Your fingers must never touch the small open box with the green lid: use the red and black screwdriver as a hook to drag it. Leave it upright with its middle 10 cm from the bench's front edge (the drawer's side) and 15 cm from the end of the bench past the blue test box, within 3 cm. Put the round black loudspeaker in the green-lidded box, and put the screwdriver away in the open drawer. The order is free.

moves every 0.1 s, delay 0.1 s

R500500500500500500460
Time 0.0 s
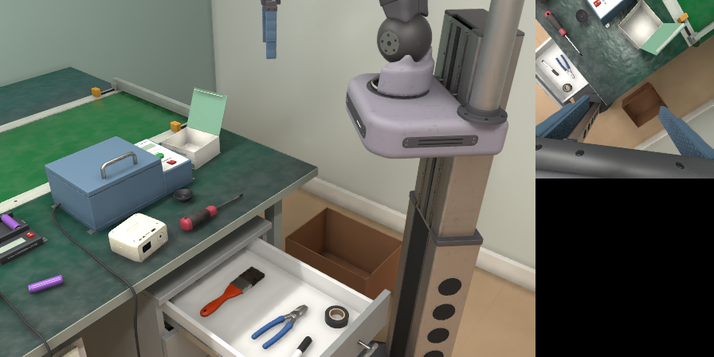C531 R502608586500600500494500600128e550511533

R497502495500499500460
R493506486501498499460
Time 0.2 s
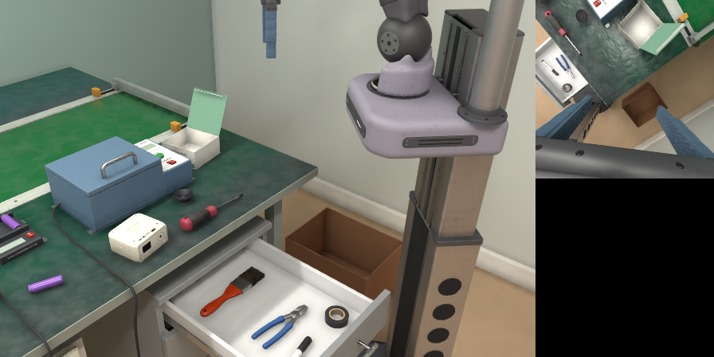C531 R502608586500600500494500600104e550511533

R486511474501496498481
R480515464501494497500
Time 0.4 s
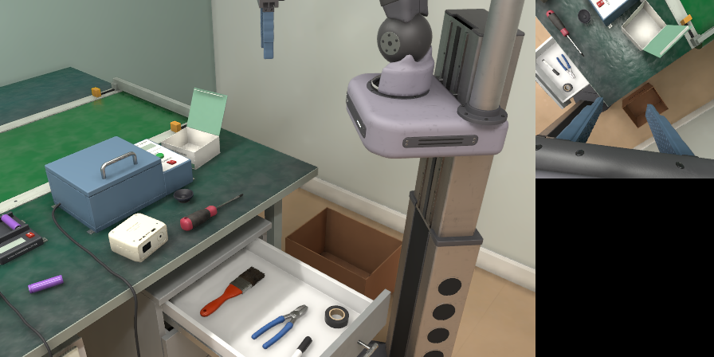C531 R500610582501600501492499600070e550511532

R477519458502493496500
R475521456502493497500
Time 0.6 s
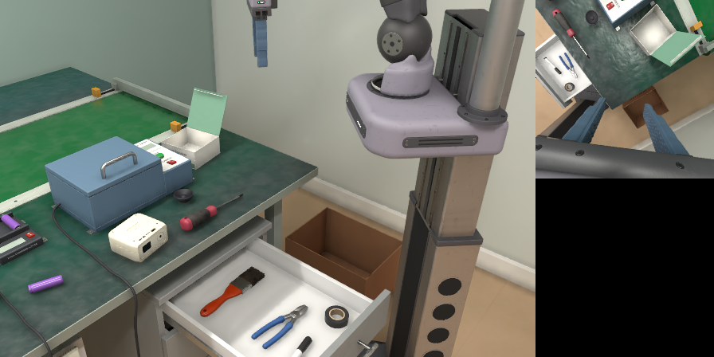C531 R497613576503600501488499599070e548511530

R475521455501492497500
R476521455501492497500
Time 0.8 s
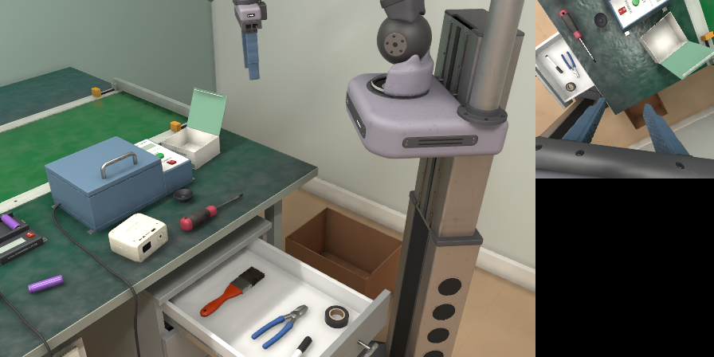C531 R490618564506600504481497598070e544511528

R475522455502492496500
R475523455502492496500
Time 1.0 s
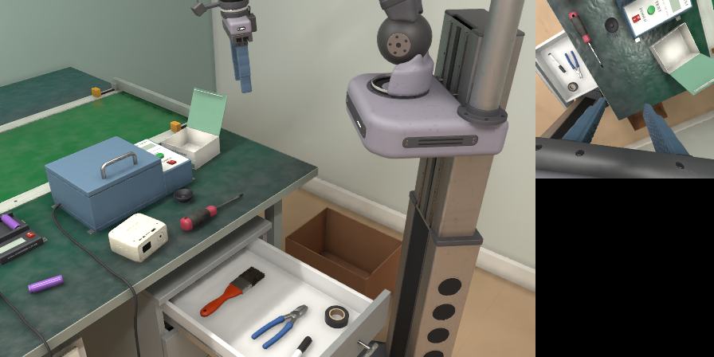C531 R486622557508600505477497597070e540513525

R476524456501491496500
R476524456501491497500
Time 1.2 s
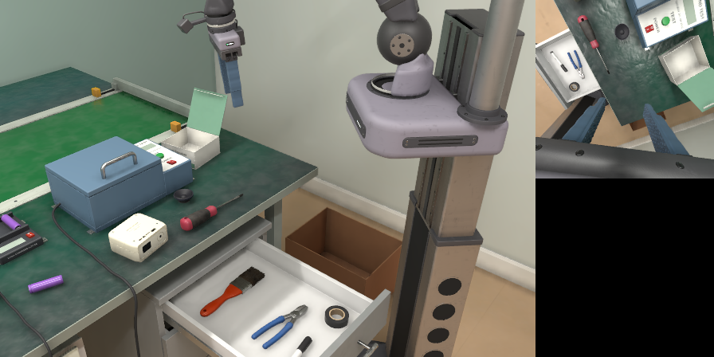C531 R481627547511599508471496596070e534515523

R477525457501491496500
R477527458502490496500
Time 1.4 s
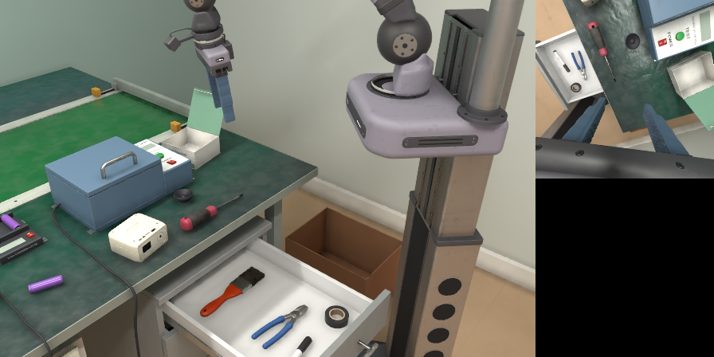C531 R474633536514599510463496593070e527519519

R477529458502489496500
R477529460502489495500
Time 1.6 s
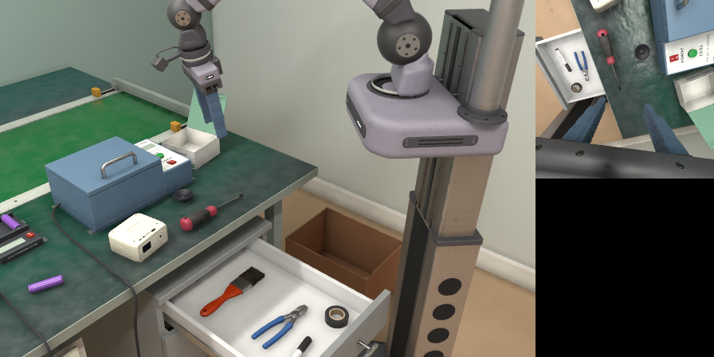C531 R470638529516598512457496590070e520524515

R479531462502489495500
R479534463502488495500
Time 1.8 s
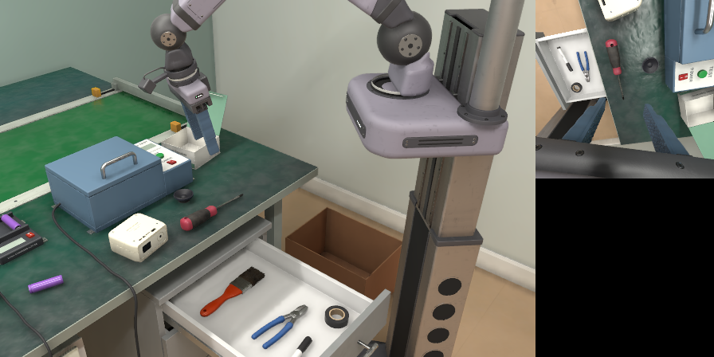C531 R464645518520597516448496585070e513531510

R480537464503486494500
R482539467503485494500
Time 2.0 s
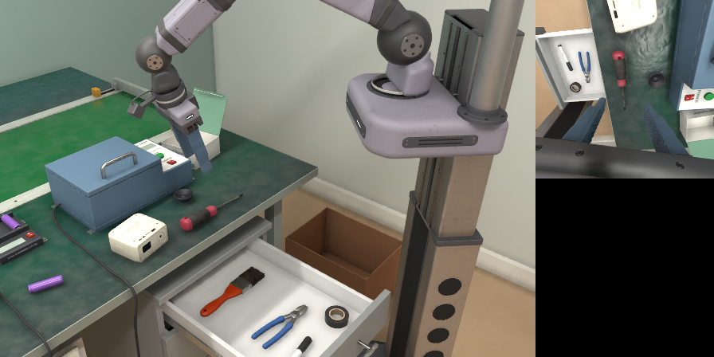C531 R461651512522596519442497582070e507540505

R486543474503487494500
R491545484502489495500
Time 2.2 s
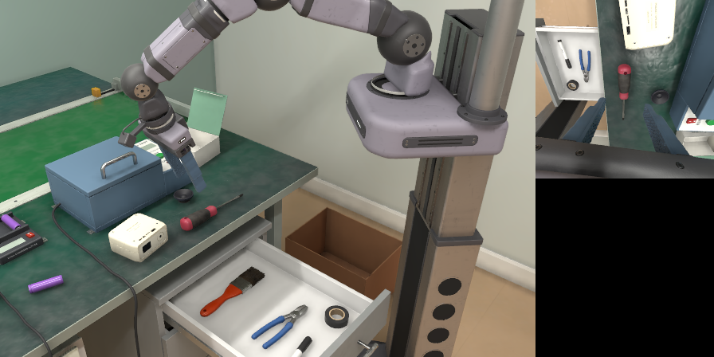C531 R456661504525594525432498573070e502551499

R497540493501492497500
R501529500
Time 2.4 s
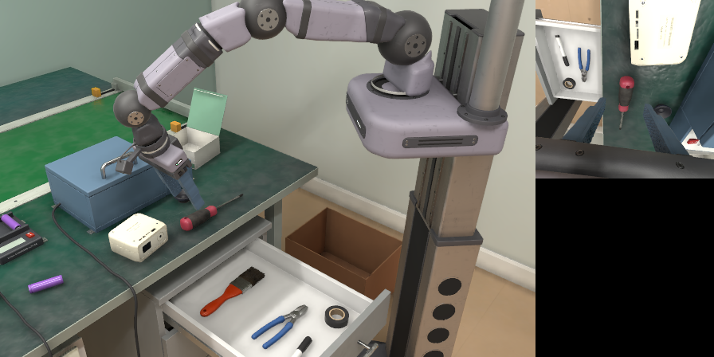C531 R455671501527592529426500568070e499563495

R502516503500499501500
R502506503
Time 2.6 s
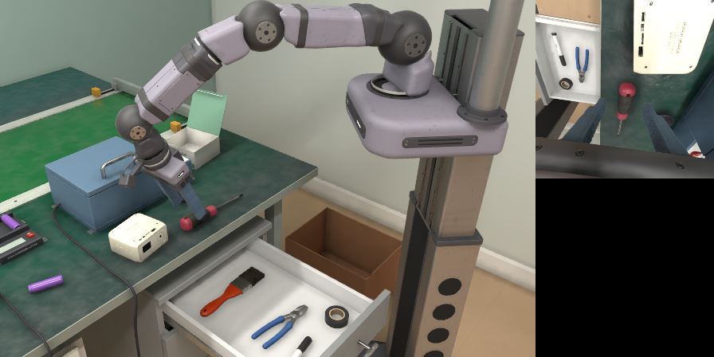C531 R455676501526592529425500566070e498569494

hold
hold
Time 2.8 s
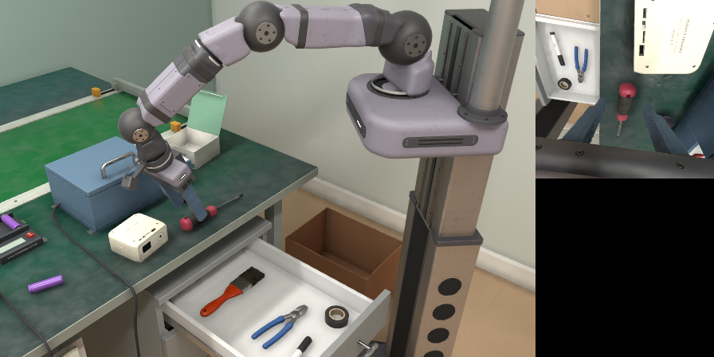C531 R455677501526592530425500566070e498569494

R500501500
R501506502
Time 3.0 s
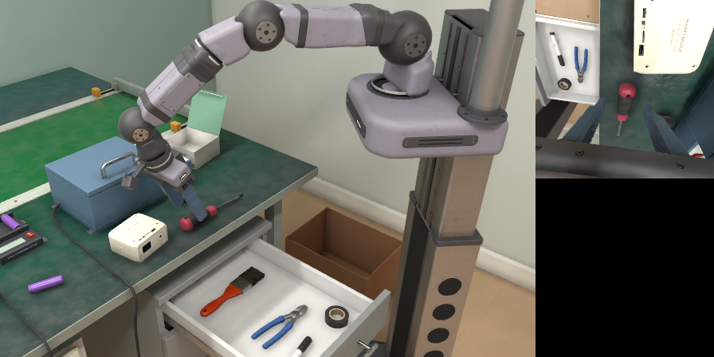C531 R455677501526592530425500566070e498569494

R503513505
R505517506
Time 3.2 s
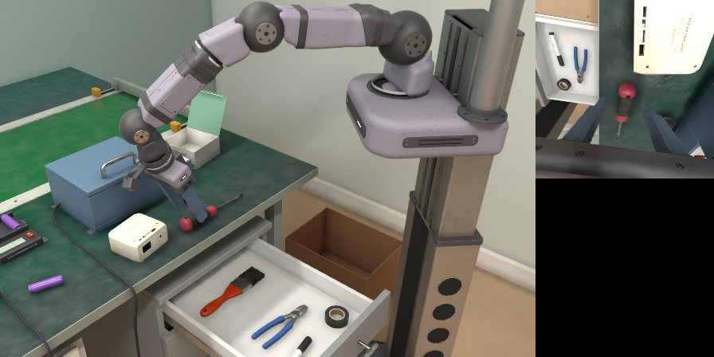C531 R456679502526592529425500566070e498569494

R505518506
R504515505
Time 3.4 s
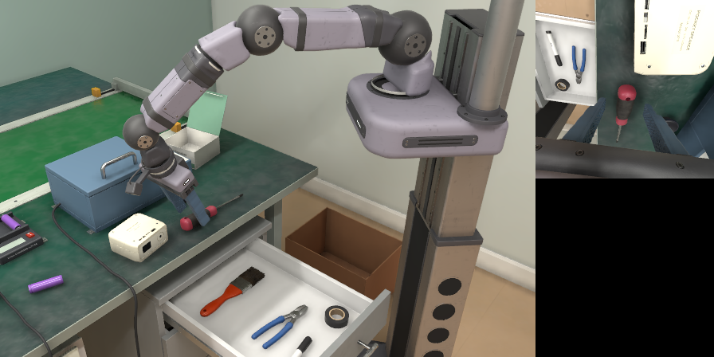C531 R457683503526592529425500566070e497571495

R503511504
R502506502
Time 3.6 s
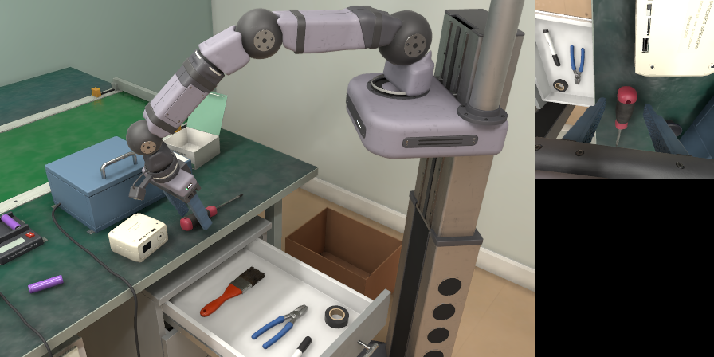C531 R457686504526592529425500566070e497573495

hold
hold
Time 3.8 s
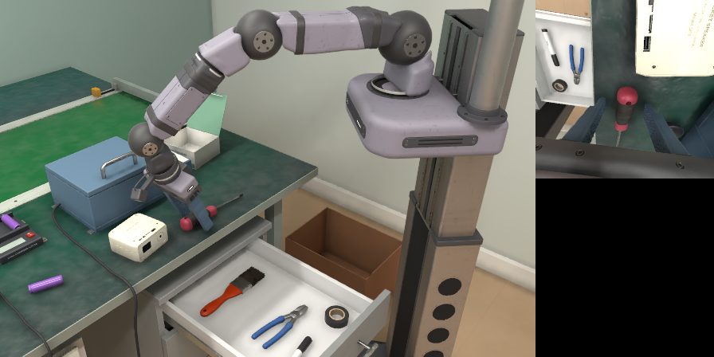C531 R458687505526592529425500566070e497573495

R499499500500500500460
R499499500500500500460
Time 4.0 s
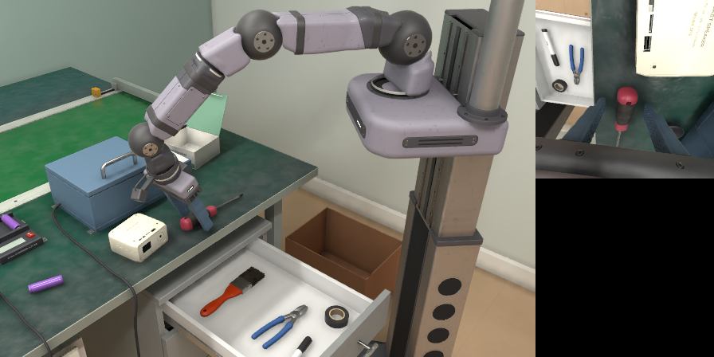C531 R458687505526592529425500566069e497573495

R500500500500500500460
R501501500500500500467
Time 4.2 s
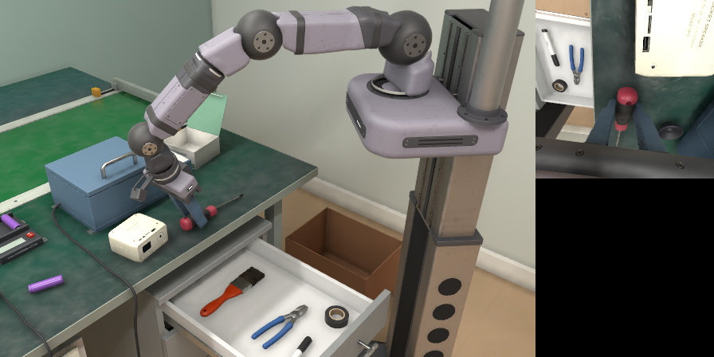C531 R458687505526592529425500566033e497573495

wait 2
R500491500
R500480501499501501500
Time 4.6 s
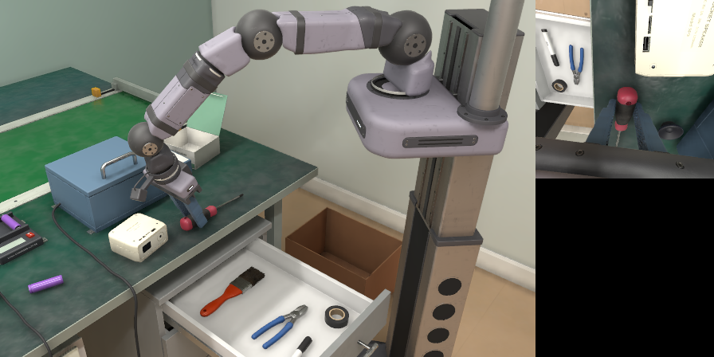C531 R458687505526592530425500566033e497573495

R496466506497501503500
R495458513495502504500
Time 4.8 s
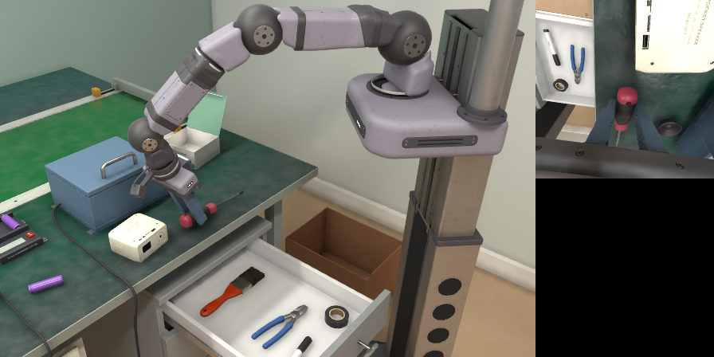C531 R458683505525592529425500566033e497569496

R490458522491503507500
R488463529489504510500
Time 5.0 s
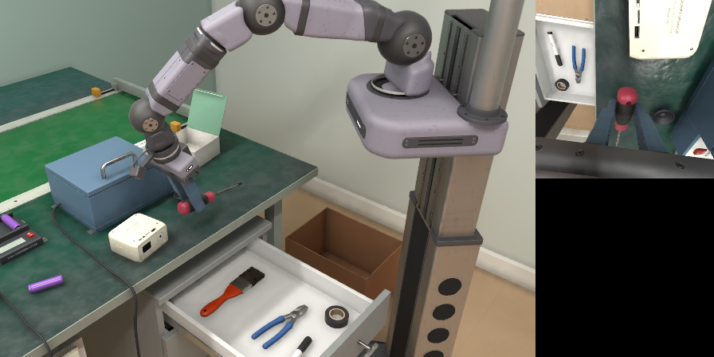C531 R457674507522594525426500567033e499559499

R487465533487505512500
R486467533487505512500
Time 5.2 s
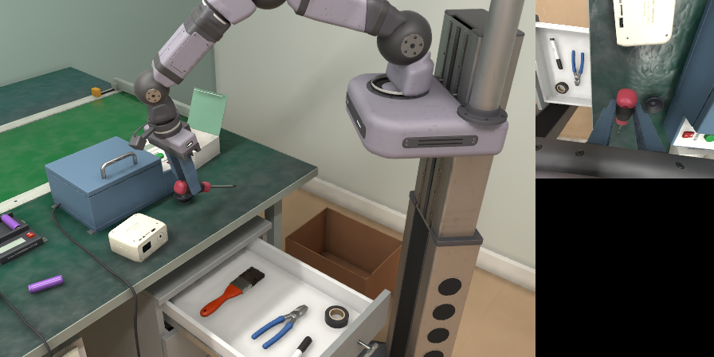C531 R454666514515597516428500570031e502549506

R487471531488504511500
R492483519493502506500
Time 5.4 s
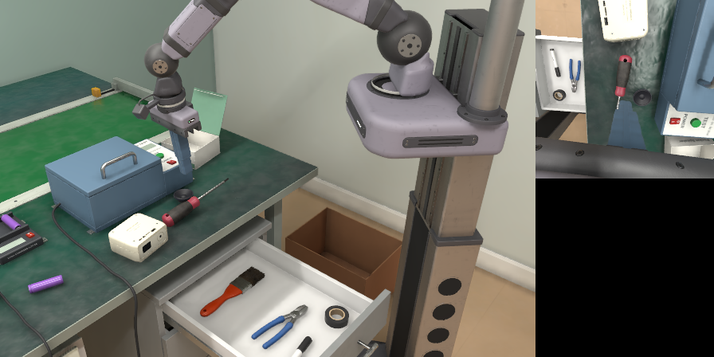C531 R451659521506600506431500572000e506541513

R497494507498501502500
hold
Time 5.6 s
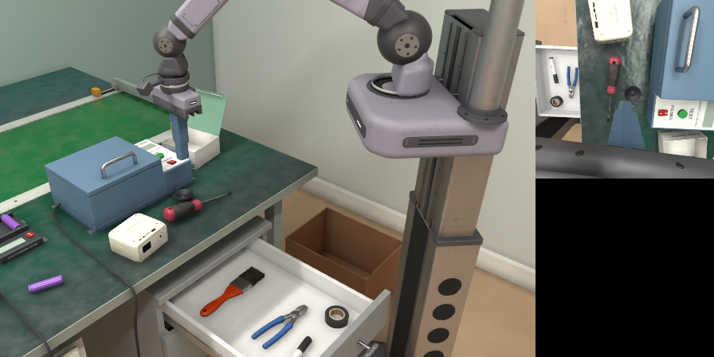C531 R450655526501600500432501573000e509537518

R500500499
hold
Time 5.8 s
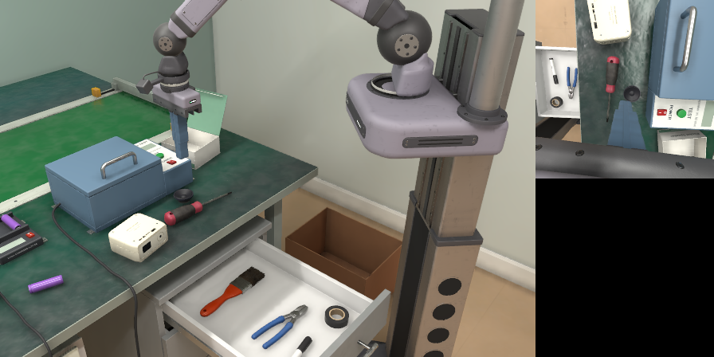C531 R449655526500600500432501574000e509537518

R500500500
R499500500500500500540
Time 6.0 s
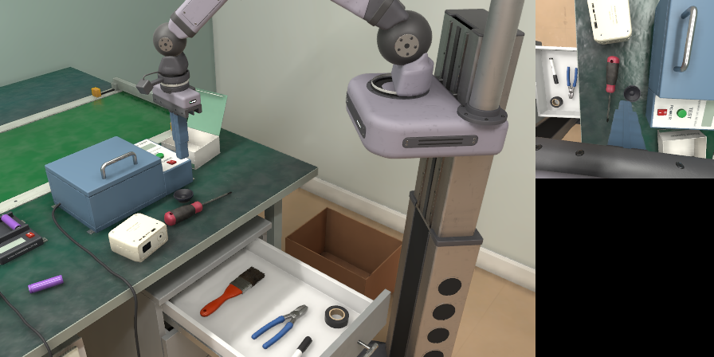C531 R449655526501600500432500574000e509537518

R498503494501500499540
R496506487502500498540
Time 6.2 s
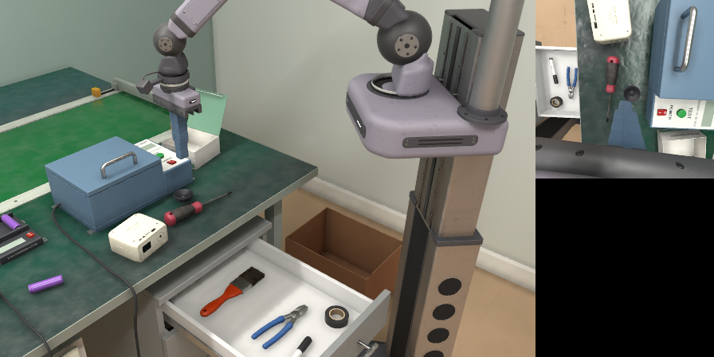C531 R449655526501600500432500574000e509537518

R493511476505499495539
R491516469507499493500
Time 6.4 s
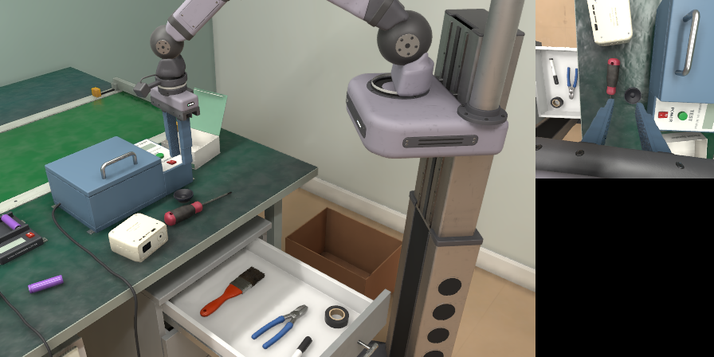C531 R449656523502600501432500574040e507539516

R490521466508499492500
R491524467510499490500
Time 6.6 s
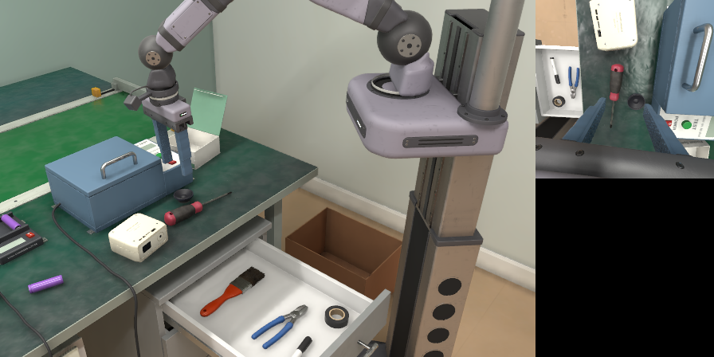C531 R447658518506600505432500573070e504545511

R496529477509499491500
R501533489508499493500
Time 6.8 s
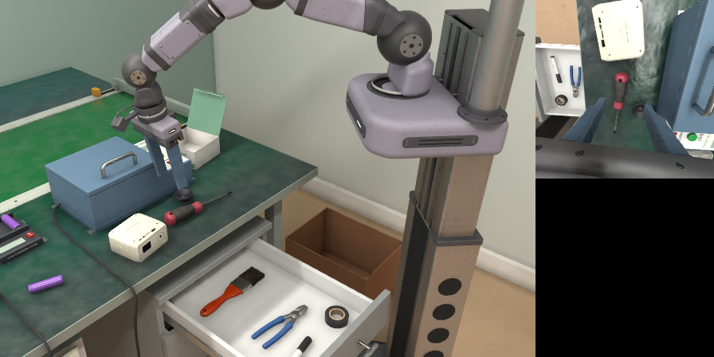C531 R444664510515598513431500573070e499556505

R503529499505500496500
R504522503502500498500
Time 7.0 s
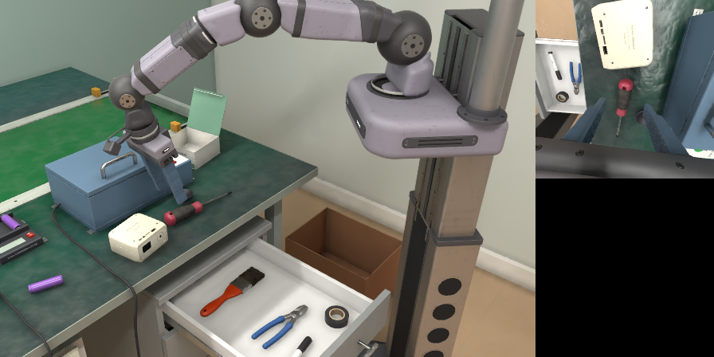C531 R444671507520596519431500572070e497567501

R502512503
hold
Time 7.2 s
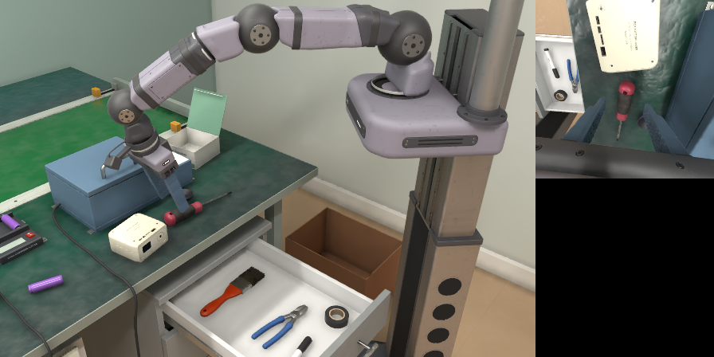C531 R445676507522595521431500572070e496572501

hold
hold
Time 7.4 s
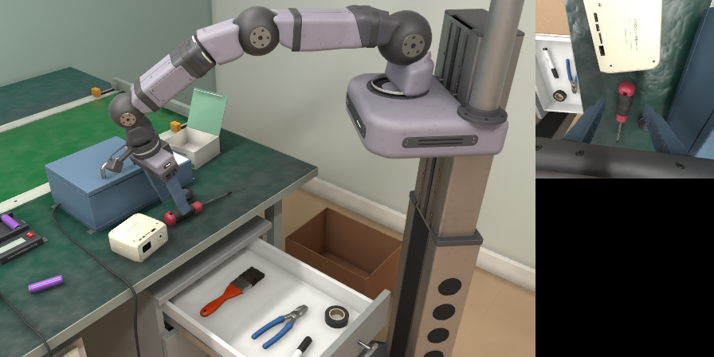C531 R446677507522595521431500572070e496573501

R501507502
R503514503
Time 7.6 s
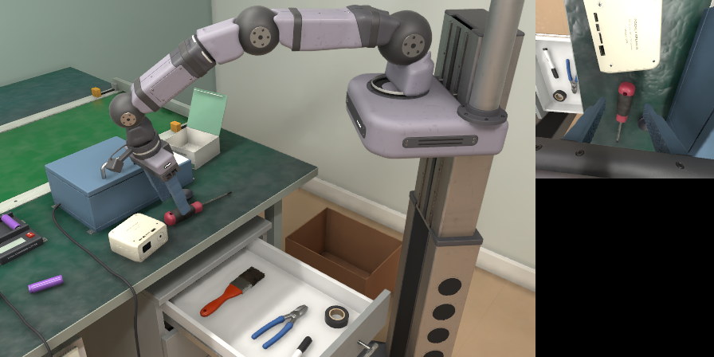C531 R446677508522595521431500572070e496573501

R504519504501500500500
R504519504
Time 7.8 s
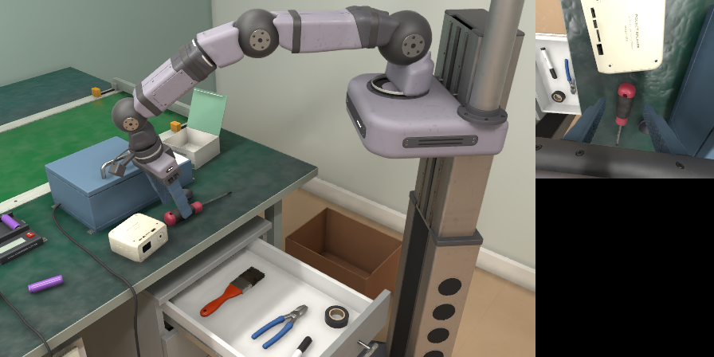C531 R446681508522595521431500572070e496574501

R504516503500500500500
R503511503
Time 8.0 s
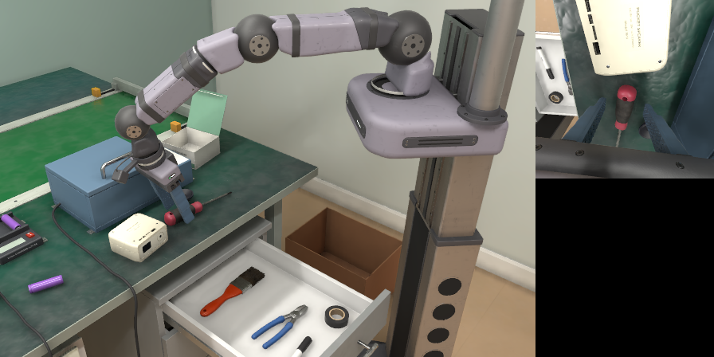C531 R447685509522595522431500572070e496577501

R501506502
hold
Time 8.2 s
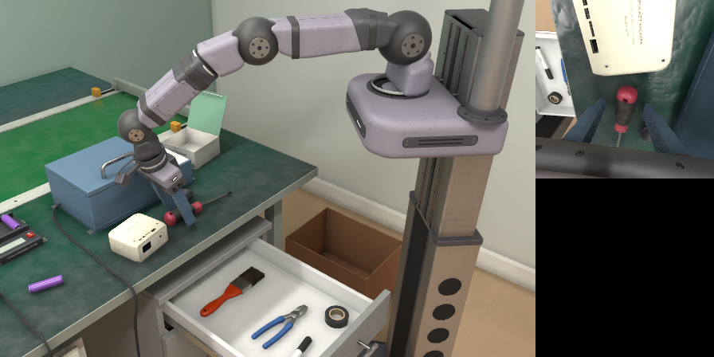C531 R448687510522595521431500572070e496578502

hold
R500500500500500500460
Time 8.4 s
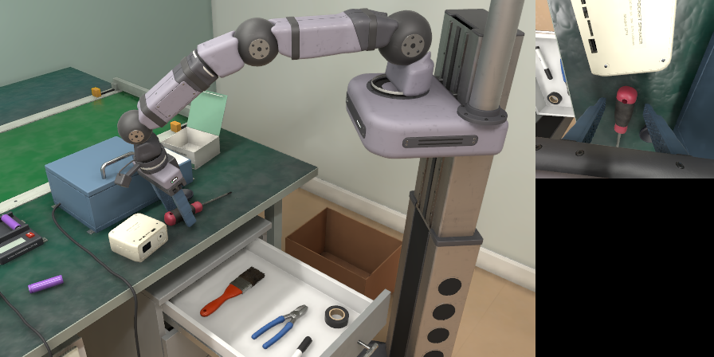C531 R448687510522595521431500572070e496579502

R500500500500500500460
R500500500500500500460
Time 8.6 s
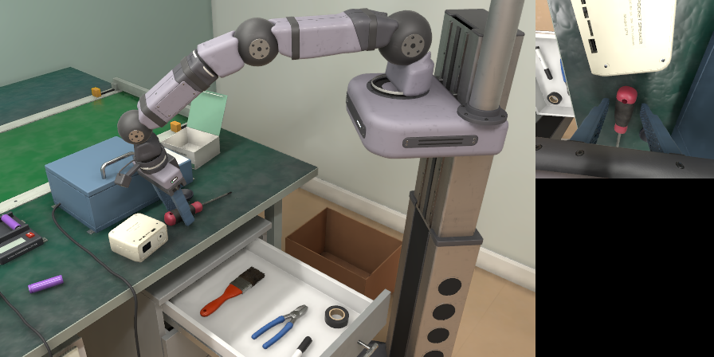C531 R448687510522595521431500572043e496579502

R500500500500500500467
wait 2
R500490500
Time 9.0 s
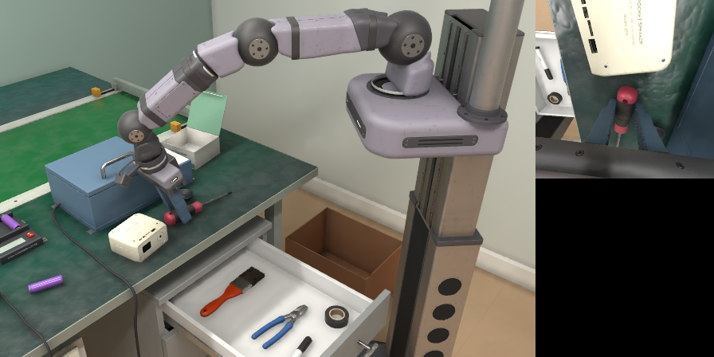C531 R448687510522595521431500572033e496579502

R500478501
R499463504498501503500
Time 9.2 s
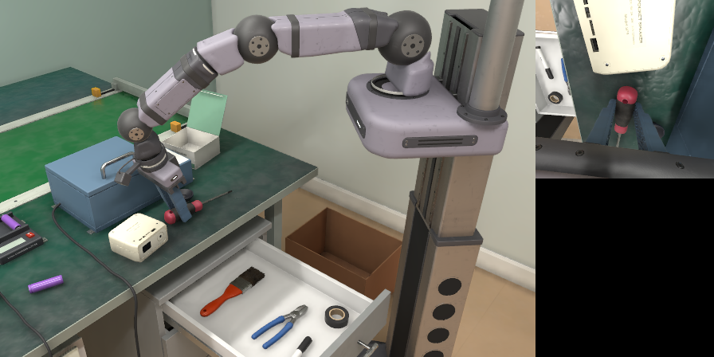C531 R448685510522595521431500572033e496577502

R499455509496502505500
R499450516493503508500
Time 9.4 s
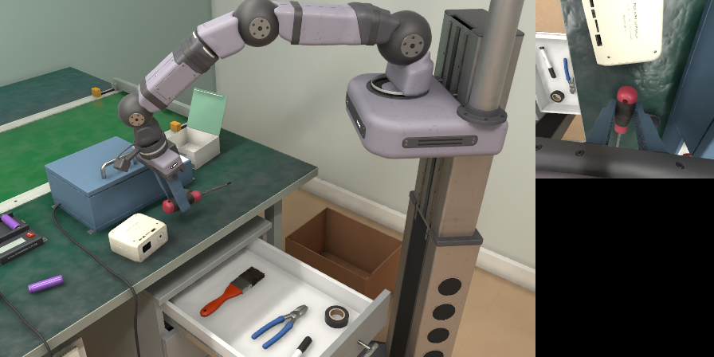C531 R448679510521596520431499573033e496569503

R500451522491504511500
R499452526490505513500
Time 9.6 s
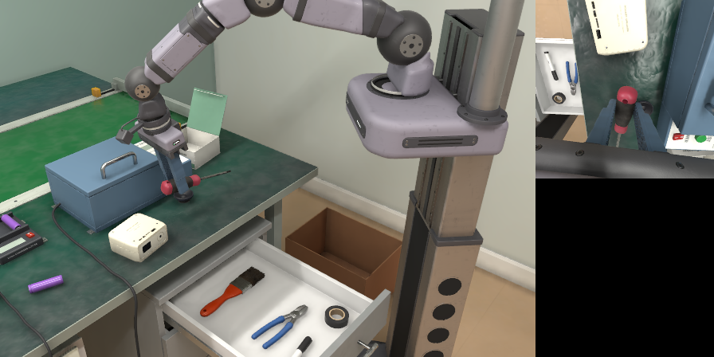C531 R447666515512598513433499575033e499556506

R499454527489505513500
R499457527489505513500
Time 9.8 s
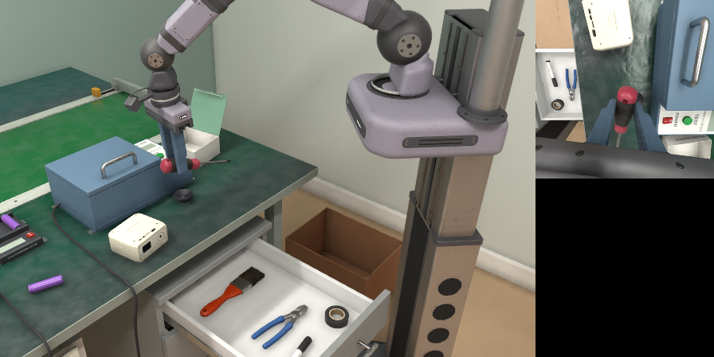C531 R447658519505600507436498577033e505543512

R499460528489505513500
R500464529489505513500
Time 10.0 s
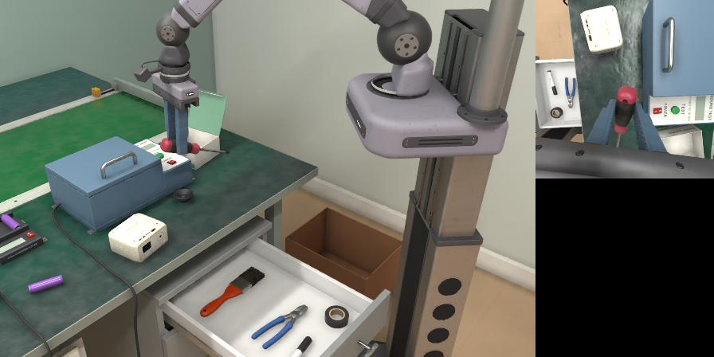C531 R447647526492600496440498580033e512533518

R500467529489505514500
R500471530489505514500
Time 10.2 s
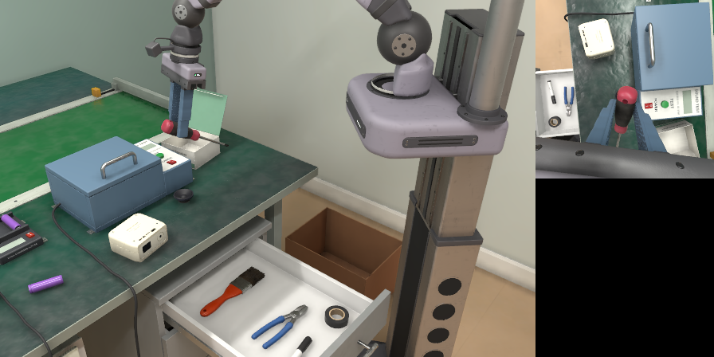C531 R447640532481597488443499582033e518527523

R500474531489505513500
R499478532489505513500
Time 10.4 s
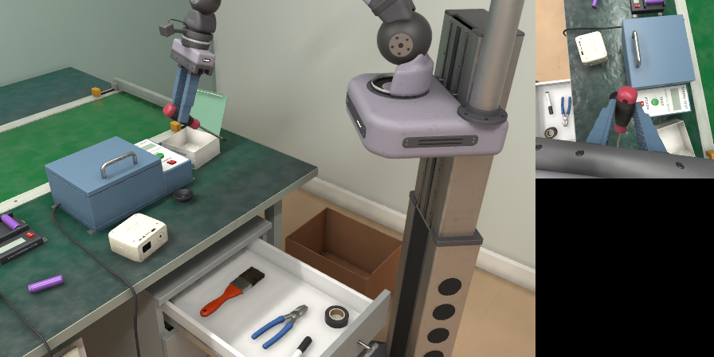C531 R447635537473595483445499584033e524523528

R498481534489504514500
R496485534489504514500
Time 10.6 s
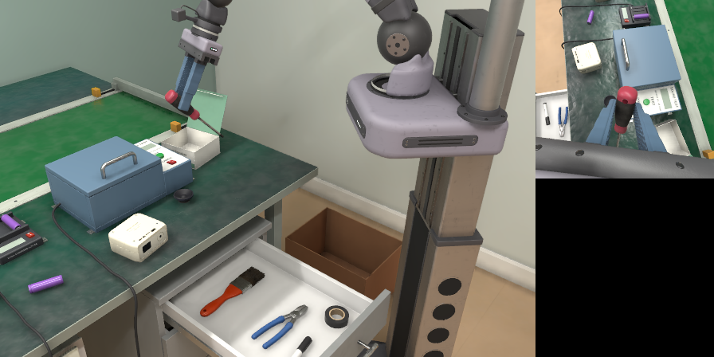C531 R447629546460588475449501586033e528522533

R494489536489505514500
R491495537489505514500
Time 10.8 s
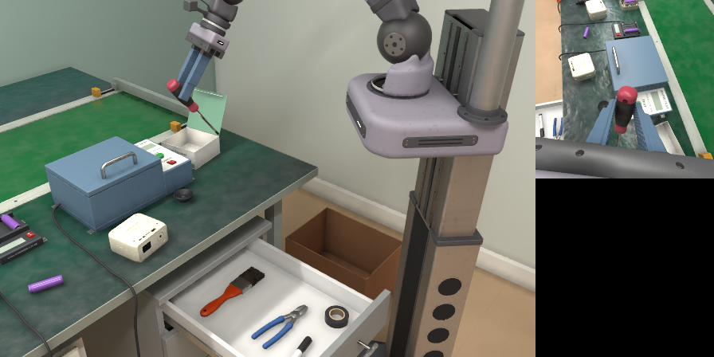C531 R446626553450581469452503588033e530522538

R488499537489505515500
R484503536489505514500
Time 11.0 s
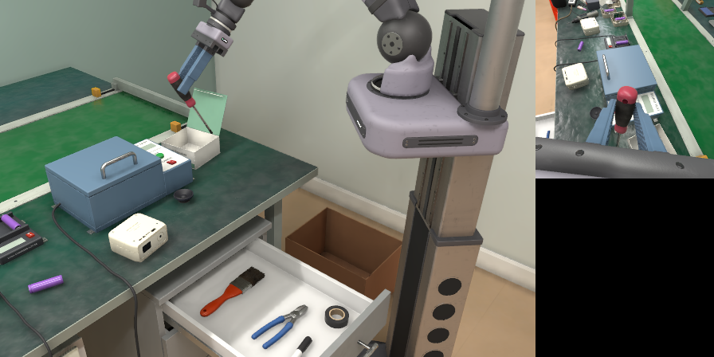C531 R445625559443575466454505589033e530526545

R482505534490505513500
R484506526493504510500
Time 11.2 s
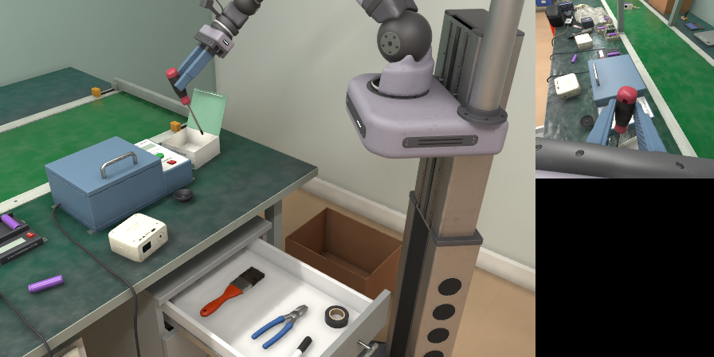C531 R440626569432563462457508590033e529532552

R489505518496503506500
R494502509498502503500
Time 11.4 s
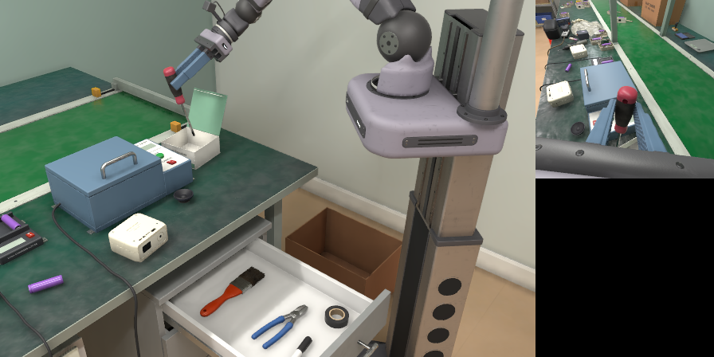C531 R437627575427556461458510590033e528539558

hold
hold
